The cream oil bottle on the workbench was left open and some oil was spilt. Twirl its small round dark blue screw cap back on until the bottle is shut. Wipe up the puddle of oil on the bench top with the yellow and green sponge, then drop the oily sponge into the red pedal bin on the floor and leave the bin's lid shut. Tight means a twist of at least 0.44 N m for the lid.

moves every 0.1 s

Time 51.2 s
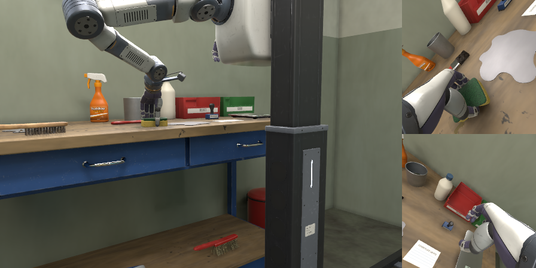C506 R525453641499600500443500582054t515512624i524582625m507582625r490540566l478539559e620390642 L457521566500600500528500404048t515488625i521425625m504427625r487429622l472429609e423442477

L494502477i500501500
L481502478
L475502480
L473502482
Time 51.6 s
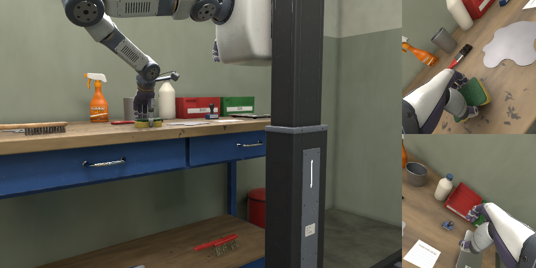C506 R526452640499600500443499582054t515512624i524582625m507582625r490540566l478539559e620390642 L451521557500600500527500404048t517488625i521425626m504426625r487430622l472429609e426436467

L473502482
L473501481
L473500481
L474494486
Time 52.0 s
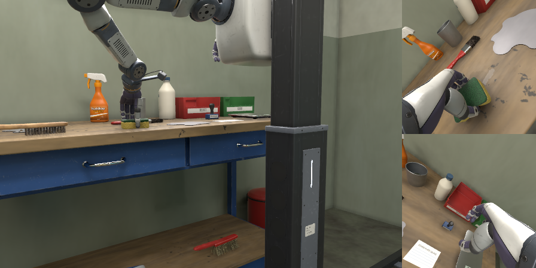C506 R526452640499600500443500582054t515512624i524582625m507582625r490540566l478539559e620390642 L441521550500600500527500404048t517488625i521425626m504426625r487430622l472429609e430429459

L480479498
L490466512500499500500
L502462525500497500500
L511462536500494500500
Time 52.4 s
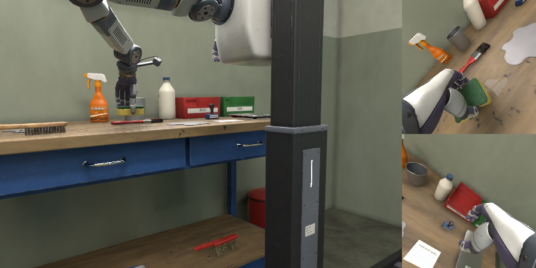C506 R525452640499600500443499582054t515512624i524582625m507582625r490540566l478539559e620390642 L436509554500600500530500404049t516489625i521425626m504426625r487429622l472429609e431427456

L516465543500492500500
L519466547500491500500
L521467548500490500500e477515558
L521466548500490500500
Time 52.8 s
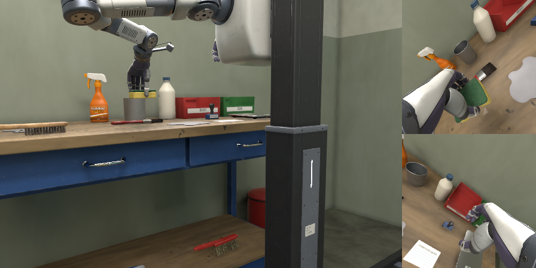C506 R525452640500600500443499582054t515512624i524582625m507582625r490540566l478539559e620390642 L445492577501600500544500410049t516489625i521425626m504426625r487429622l472429609e422434476

L521466548500491501500
L522466548500491501500
L521467548500490500500
L521467548499490500500e504492575
